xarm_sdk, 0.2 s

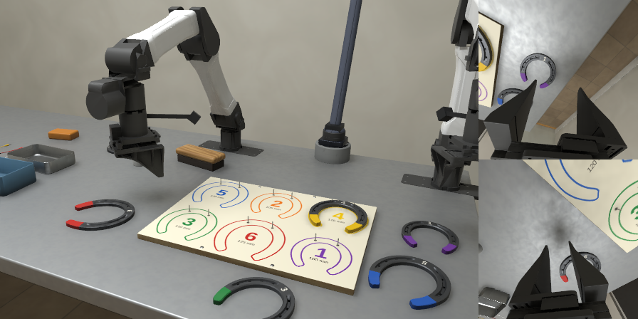R 437 -284 55, -1 1 -100, 61 79 0, 37. L 295 320 93, 7 2 -100, -35 94 0, 75. Camera 1122 270 404, -83 -42 -35, -46 89 1
right.set_servo_cartesian([436.8, -283.6, 55.5, 179.8, -0.6, 142.5])
right.set_gripper_position(423)
left.set_servo_cartesian([294.9, 319.8, 92.7, -179.9, 4.2, -159.4])
left.set_gripper_position(850)

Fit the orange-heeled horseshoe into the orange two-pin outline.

right.set_servo_cartesian([431.3, -331.2, 55.4, 179.9, -1.9, 137.6])
left.set_servo_cartesian([294.8, 319.8, 92.7, -179.9, 4.2, -159.4])
left.set_gripper_position(849)
